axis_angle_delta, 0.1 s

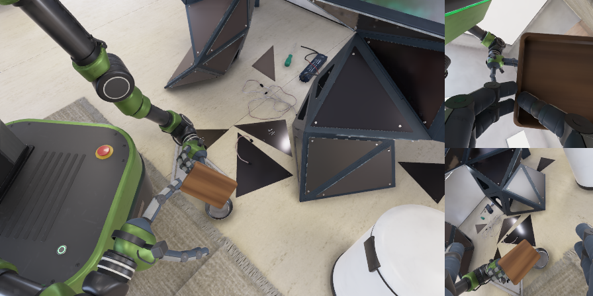R 431 -66 345, 60 67 -43, 40 -72 -57, 126, tips 0 -75 146, 12 74 147, -12 74 147. L 377 174 146, 12 -90 41, 84 -12 -53, 0, tips 0 7 141, 12 -10 144, -12 -9 144. Camera 542 -290 906, -9 59 -81, 99 11 -2

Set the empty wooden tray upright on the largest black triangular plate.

right position: 0.0 0.0 0.0
left position: 0.1 0.1 0.2; rotation: 0.60 -0.74 -0.29 2.6; thumb: 0.0 -2.1 -1.3; index: 0.0 2.1 -1.1; middle: 0.0 2.0 -1.1
